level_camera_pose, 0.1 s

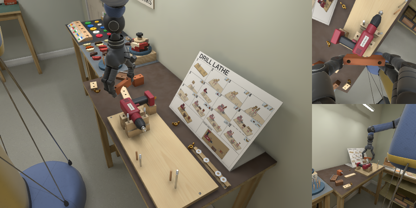R -146 524 782, 0 100 1, -56 1 -83, 96, tips 0 -62 177, 15 61 178, -15 53 178. Base. Camera 749, 0 63 78, 100 0 0
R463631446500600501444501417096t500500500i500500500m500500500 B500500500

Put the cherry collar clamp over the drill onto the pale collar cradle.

R469631438500600501430500428081t500510500i500488500m500498500
